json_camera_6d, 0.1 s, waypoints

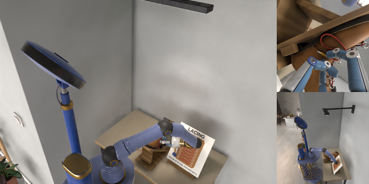R 163 352 1610, -86 6 51, -26 -90 -34, 25, tips 0 28 99, 15 9 133, -15 8 132. Base. Camera 2174, 2 -82 -57
{"arm": {"position": [0.163, 0.352, 1.610], "rotation": [-0.439, 0.426, -0.791, -0.265, -0.903, -0.339], "gripper": 0.025, "thumb": [0.000, 0.028, 0.099], "index": [0.015, 0.009, 0.133], "middle": [-0.015, 0.008, 0.132]}, "base": [0.000, 0.000, 0.000]}

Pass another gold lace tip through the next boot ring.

{"arm": {"position": [0.163, 0.352, 1.611], "rotation": [-0.449, 0.426, -0.785, -0.269, -0.903, -0.336], "gripper": 0.020, "thumb": [0.000, 0.027, 0.098], "index": [0.012, 0.006, 0.134], "middle": [-0.011, 0.006, 0.133]}, "base": [0.000, 0.000, 0.000]}
